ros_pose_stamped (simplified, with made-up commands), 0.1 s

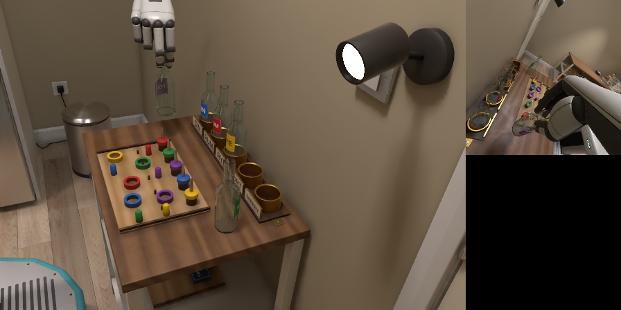R 649 127 257, -2 -1 -100, -23 -97 2, 16, tips 21 42 177, 34 79 178, 9 80 178, -14 58 83, -30 58 74. Base. Camera 365 -945 690, 36 75 -56, 91 -40 5
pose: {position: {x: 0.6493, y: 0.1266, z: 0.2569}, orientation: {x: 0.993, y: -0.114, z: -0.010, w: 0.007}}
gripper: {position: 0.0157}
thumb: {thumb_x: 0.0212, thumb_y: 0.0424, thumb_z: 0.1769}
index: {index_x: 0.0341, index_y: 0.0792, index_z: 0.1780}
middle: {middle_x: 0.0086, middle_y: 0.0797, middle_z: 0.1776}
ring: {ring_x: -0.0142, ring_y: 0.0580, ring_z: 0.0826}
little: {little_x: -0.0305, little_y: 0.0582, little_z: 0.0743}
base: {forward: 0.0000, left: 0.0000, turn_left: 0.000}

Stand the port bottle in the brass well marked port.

pose: {position: {x: 0.6494, y: 0.0774, z: 0.2721}, orientation: {x: 0.999, y: -0.044, z: -0.010, w: 0.008}}
gripper: {position: 0.0010}
thumb: {thumb_x: 0.0221, thumb_y: 0.0536, thumb_z: 0.1738}
index: {index_x: 0.0330, index_y: 0.0742, index_z: 0.1763}
middle: {middle_x: 0.0082, middle_y: 0.0742, middle_z: 0.1750}
ring: {ring_x: -0.0147, ring_y: 0.0589, ring_z: 0.0805}
little: {little_x: -0.0301, little_y: 0.0586, little_z: 0.0728}
